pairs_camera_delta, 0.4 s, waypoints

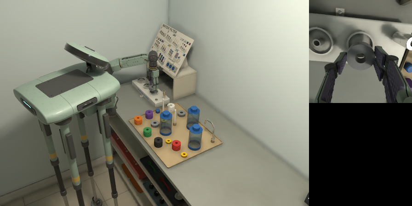R -11 -132 2168, 0 82 57, 58 46 -67, 55. Base. Camera 1243, 0 -82 -57

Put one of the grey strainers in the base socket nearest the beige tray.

position x=+8 y=+13 z=+17 rotation rx=+0.3 ry=+0.1 rz=-0.2 grip=-6 | base forward=+0 left=+0 turn_left=+0.0
